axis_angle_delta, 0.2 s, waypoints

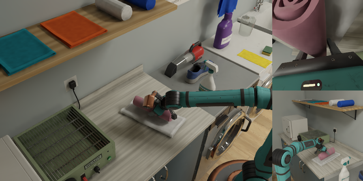R 640 278 56, 61 -4 -79, -21 95 -21, 62. Camera -61 1075 1151, 54 -51 -67, -69 -73 0

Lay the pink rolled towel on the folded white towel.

position: 0.0 0.0 -0.4; rotation: 0.35 -0.93 -0.02 0.3; gripper: 5.8
